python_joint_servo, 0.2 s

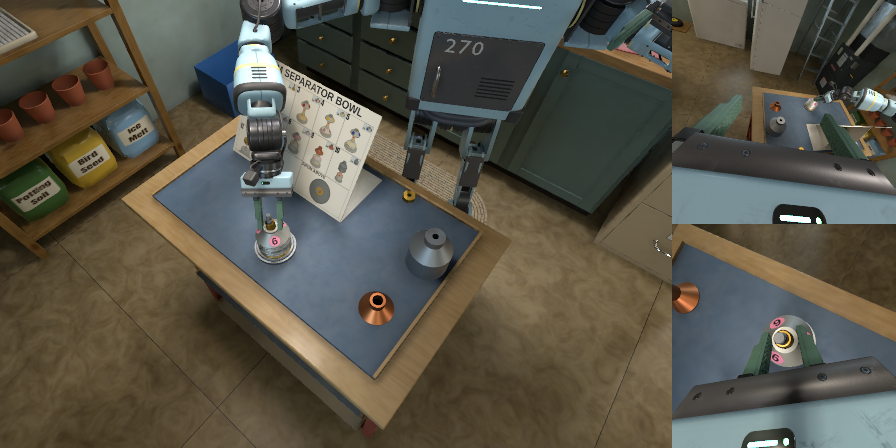R joints 97 64 -108 85 -98 36 15, 577 -441 120, 56 11 -82, 19 -98 0, 35. L joints 82 54 -26 125 -94 74 30, 421 184 521, 64 -66 -39, -67 -73 13, 110. Torso joints 515. Base. Camera 1064 -186 903, -55 -11 -83, -19 98 0
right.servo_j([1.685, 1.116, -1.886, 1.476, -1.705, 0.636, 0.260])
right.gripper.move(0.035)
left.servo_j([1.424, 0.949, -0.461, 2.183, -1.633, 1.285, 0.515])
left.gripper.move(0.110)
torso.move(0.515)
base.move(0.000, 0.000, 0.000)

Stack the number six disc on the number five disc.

right.servo_j([1.684, 1.116, -1.886, 1.476, -1.704, 0.634, 0.260])
right.gripper.move(0.025)
left.servo_j([1.426, 0.948, -0.462, 2.183, -1.633, 1.286, 0.516])
